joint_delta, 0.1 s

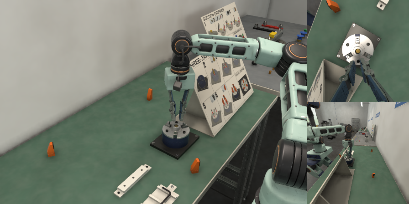R joints 73 71 100 105 111 -95 -99, 465 -138 951, 0 1 -100, 72 70 0, 16. Torso joints 294. Base. Camera -5 614 1573, 51 -67 -54, -79 -61 0

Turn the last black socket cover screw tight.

R495522510501482483296500 B500500500
